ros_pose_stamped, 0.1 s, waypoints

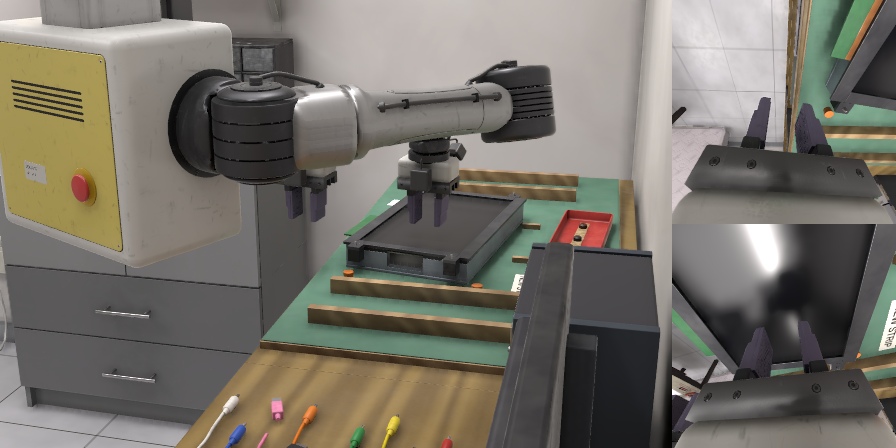R 564 -95 93, 0 0 -100, 28 -96 0, 34. L 415 54 109, 0 0 -100, 29 -96 0, 33. Base. Camera -688 -1013 586, 70 64 -31, 67 -74 -2
right_pose: {position: {x: 0.5638, y: -0.0954, z: 0.0932}, orientation: {x: -0.990, y: -0.144, z: -0.002, w: 0.000}}
right_gripper: {position: 0.0342}
left_pose: {position: {x: 0.4153, y: 0.0545, z: 0.1092}, orientation: {x: -0.990, y: -0.144, z: 0.000, w: 0.000}}
left_gripper: {position: 0.0326}
base: {forward: 0.0000, left: 0.0000, turn_left: 0.000}

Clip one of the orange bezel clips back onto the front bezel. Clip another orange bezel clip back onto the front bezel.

right_pose: {position: {x: 0.5423, y: -0.1440, z: 0.0925}, orientation: {x: -0.990, y: -0.138, z: -0.001, w: 0.000}}
left_pose: {position: {x: 0.4157, y: 0.0248, z: 0.1018}, orientation: {x: -0.989, y: -0.144, z: -0.002, w: -0.007}}
